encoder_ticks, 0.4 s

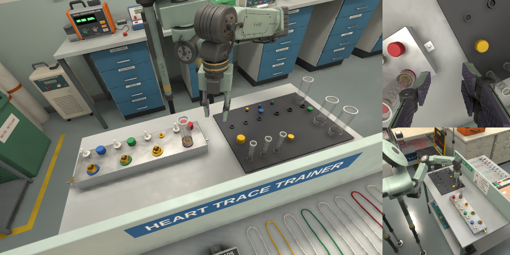R joints -53 105 69 109 68 104 148, 654 -31 163, 0 -1 -100, 49 87 -1, 43. Torso joints 605. Base. Camera 1040 -175 521, -69 11 -71, 26 96 -11
1441,3242,2833,3287,2824,3230,3737,43,605,0,0,2048

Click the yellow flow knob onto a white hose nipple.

1344,3195,2918,3309,2900,3168,3822,43,605,0,0,2048
